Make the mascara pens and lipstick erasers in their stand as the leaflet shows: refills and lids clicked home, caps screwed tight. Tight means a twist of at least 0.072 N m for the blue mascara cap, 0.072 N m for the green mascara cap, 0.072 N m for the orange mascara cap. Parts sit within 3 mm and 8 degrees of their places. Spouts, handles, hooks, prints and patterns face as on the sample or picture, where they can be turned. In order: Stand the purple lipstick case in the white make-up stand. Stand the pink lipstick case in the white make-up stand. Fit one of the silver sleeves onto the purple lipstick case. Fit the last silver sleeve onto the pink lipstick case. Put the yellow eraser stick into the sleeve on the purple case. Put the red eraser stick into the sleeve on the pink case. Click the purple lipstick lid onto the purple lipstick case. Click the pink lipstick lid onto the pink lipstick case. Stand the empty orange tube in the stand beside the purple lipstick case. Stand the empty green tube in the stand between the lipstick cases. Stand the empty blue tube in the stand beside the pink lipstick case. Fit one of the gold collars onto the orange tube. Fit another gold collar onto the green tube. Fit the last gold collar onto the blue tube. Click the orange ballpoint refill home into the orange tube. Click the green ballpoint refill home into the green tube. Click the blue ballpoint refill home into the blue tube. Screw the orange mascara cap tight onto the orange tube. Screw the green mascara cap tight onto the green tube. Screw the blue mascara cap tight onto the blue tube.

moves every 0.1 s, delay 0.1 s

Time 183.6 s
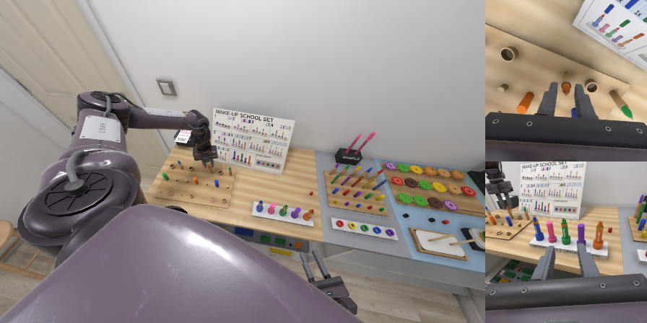C553 R555658271483522596598500518033e611588179 L455676374499600500599501517025e417561328 E534553

hold
L500498499500500500475
hold
hold
hold
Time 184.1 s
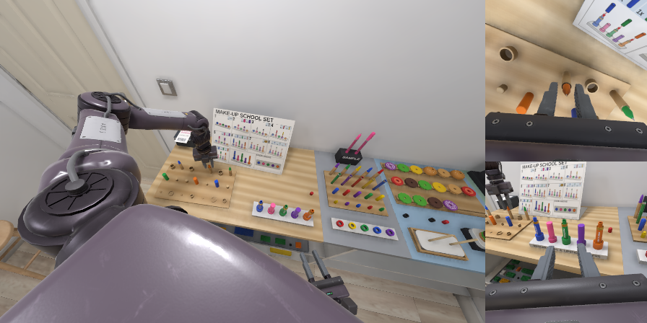C553 R555658271483522596598500518033e611588179 L455676374500600500599500516025e417561329 E534553

hold
hold
hold
hold
L500495499
L500490499
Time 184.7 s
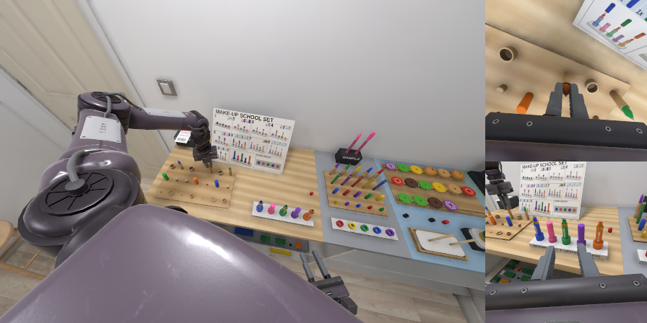C553 R555658271483522596598500518033e611588179 L455676374500600500599500516010e417561329 E534553

L500482499
L500474499
L500470499
L501470498
L509471494
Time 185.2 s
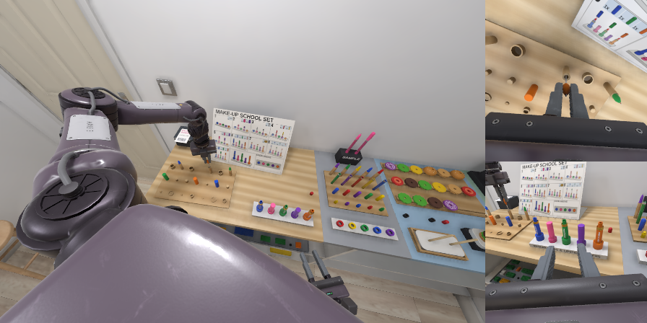C553 R555658271483522596598500518033e611588179 L454664374500600500599500517010e413558326 E534553

L519473489
L532477482e506494505
L543482476e514495510
L548487473e519496513
L549490472
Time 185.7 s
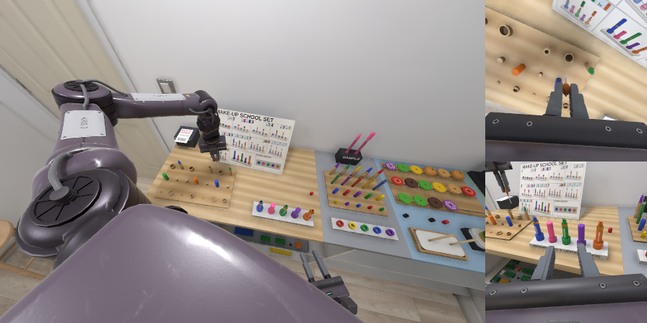C553 R556658271483522596598500518033e611588179 L470652366500600500599500517010e413554327 E534553

L548492472
L548493472500500500500
L548494472
L548494472
L549495472e542498513
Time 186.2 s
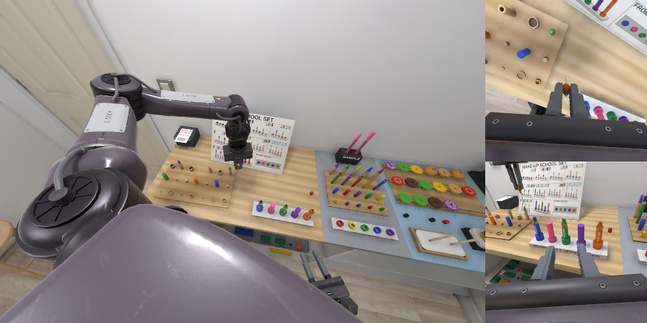C553 R555658271483522596598500518033e611588179 L497648352500600500599500517010e428554335 E534553

L549496472e549492512
L548496473e550494509
L548496473500500500500e550493504
L548496472e554487500
L549496472e556485496
